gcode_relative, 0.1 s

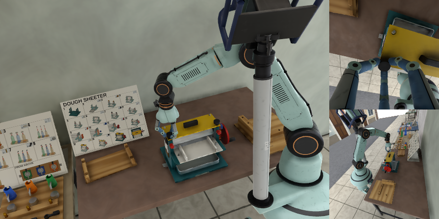R 268 424 227, 1 1 -100, -27 -96 -1, 23, tips 0 -19 146, 17 10 146, -17 10 146. Base. Camera -596 655 978, 80 -21 -57, -31 -95 -10

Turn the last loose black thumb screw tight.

G91 G1 X0.0 Y0.0 Z0.0 A0.0 B0.0 C0.0 S10.7
M100 (thumb) 0.0 -8.3 3.2
M100 (index) 9.6 5.2 4.2
M100 (middle) -7.7 6.5 4.1
